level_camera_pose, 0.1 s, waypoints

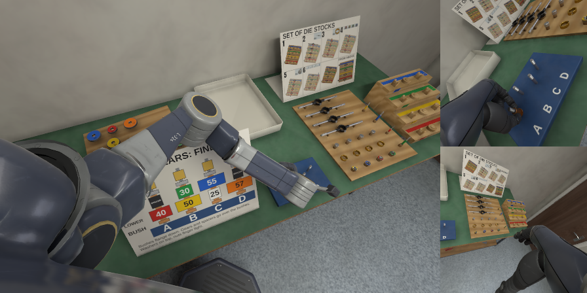R 526 288 134, 0 100 0, 40 0 92, 96, tips 15 -12 123, 21 106 124, 4 106 125, -13 107 122, -28 104 102. L 222 698 318, 0 100 0, -15 0 -99, 0, tips 15 -37 124, 16 -60 125, 7 -45 63, -10 -43 56, -22 -41 51. Base. Head 24 56. Camera 738, 0 83 56, 100 0 0
R631572283500600500540500592096t500500500i500500500m500500500r500500500l500500500 L555674329500600500485500401000t500500500i500500500m500500500r500500500l500500500 B500500500 E500500

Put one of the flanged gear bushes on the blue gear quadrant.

R632572283500600500540500592096 Lt500502500m500500501 E497498
